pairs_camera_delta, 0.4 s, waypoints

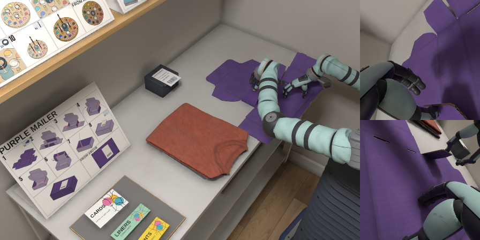R 525 -110 1662, 0 68 73, -100 -4 3, 69, tips 13 -1 105, 18 80 105, 4 81 105. L 329 -152 1623, -21 66 72, -5 73 -68, 34, tips 14 -17 104, 18 -63 105, 4 -63 105. Base. Camera 1140, 0 -69 -72

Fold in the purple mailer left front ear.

R: position x=+1 y=+4 z=+5 rotation rx=-0.2 ry=+0.4 rz=-0.2 grip=+1 thumb thumb_x=+0 thumb_y=+0 thumb_z=+0 index index_x=+0 index_y=+0 index_z=+0 middle middle_x=-1 middle_y=+1 middle_z=+1 | L: position x=+26 y=+23 z=-62 rotation rx=+0.6 ry=-0.3 rz=-3.9 grip=+8 thumb thumb_x=-2 thumb_y=+5 thumb_z=+0 index index_x=+0 index_y=-3 index_z=+0 middle middle_x=+0 middle_y=-3 middle_z=+0 | base forward=+0 left=+0 turn_left=+0.0
